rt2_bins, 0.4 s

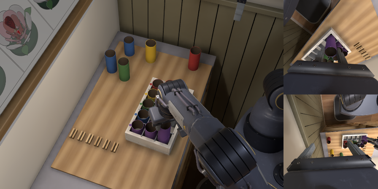R 259 -334 401, 0 0 -100, 1 100 0, 110. L 387 8 145, 11 -12 -99, 78 63 1, 39. Base. Camera 235 605 1183, 21 -54 -82, -94 -34 -1

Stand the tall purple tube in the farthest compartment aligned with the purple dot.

0 128 128 128 128 128 128 0 128 128 120 128 128 128 178 128 128 128
